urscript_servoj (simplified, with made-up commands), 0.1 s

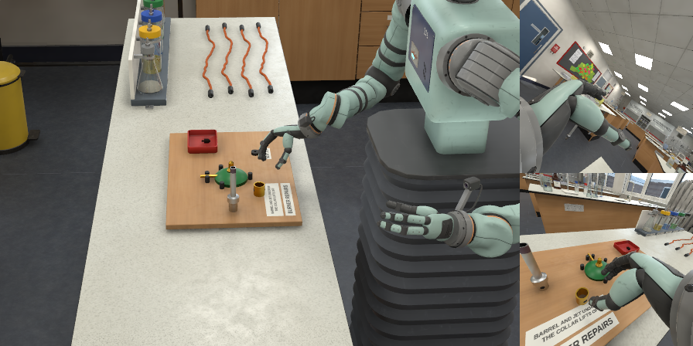R joints 6 28 -48 121 8 -103 150, 373 -139 99, 44 34 -83, 61 -79 0, 44, tips 13 11 104, 20 67 105, 5 67 105. L joints -56 33 27 129 46 28 68, 232 485 348, 92 -37 11, -32 -90 -30, 81, tips 13 10 103, 18 -89 104, 3 -89 105. Torso joints 379. Base. Camera 556 1698 1145, -7 -86 -51, -100 8 1
right: servoj([0.1013, 0.4868, -0.8335, 2.1100, 0.1479, -1.7900, 2.6202])
right: rq_move(117)
right: set_thumb([0.013, 0.011, 0.104])
right: set_index([0.020, 0.067, 0.105])
right: set_middle([0.005, 0.067, 0.105])
left: servoj([-0.9745, 0.5708, 0.4757, 2.2470, 0.8101, 0.4802, 1.1802])
left: rq_move(0)
left: set_thumb([0.013, 0.010, 0.103])
left: set_index([0.018, -0.089, 0.104])
left: set_middle([0.003, -0.089, 0.105])
set_torso([0.379])
set_base([0.000, 0.000, 0.0000])

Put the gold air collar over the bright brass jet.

right: servoj([0.0927, 0.4937, -0.8409, 2.1034, 0.1249, -1.7534, 2.6153])
right: rq_move(116)
right: set_index([0.020, 0.068, 0.105])
right: set_middle([0.005, 0.068, 0.105])
left: servoj([-0.9734, 0.5707, 0.4743, 2.2456, 0.8094, 0.4806, 1.1797])
